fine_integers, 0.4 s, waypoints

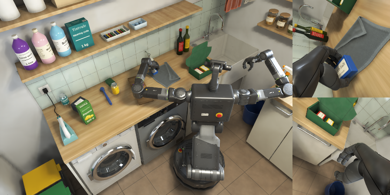R 411 -342 204, 0 0 -100, 81 58 0, 25, tips 15 27 125, 24 67 125, 6 67 125, -10 40 66, -22 39 60. L 459 470 127, 30 24 -93, -61 79 0, 47, tips 15 -15 124, 21 -76 126, 4 -76 125, -12 -76 122, -27 -73 109. Base. Camera -1115 263 1401, 69 13 -72, 12 -99 -8
41148,-34192,20405,14385,27889,57,2496,1464,2707,12478,2361,6691,12539,590,6716,12516,-986,4031,6593,-2167,3929,5962,45851,47010,12727,-8960,26207,1829,4658,1519,-1465,12438,2111,-7627,12551,389,-7620,12527,-1224,-7611,12200,-2728,-7301,10935,0,0,0

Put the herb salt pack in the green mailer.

41151,-34220,20396,14389,27897,76,2512,1470,2710,12481,2362,6673,12535,588,6733,12523,-987,4031,6601,-2152,3929,5984,45293,31967,13285,-12029,25111,2254,3260,1465,-2970,12236,2080,-6807,12444,396,-7100,12420,-1197,-7416,12176,-2734,-7284,10935,-1,0,4
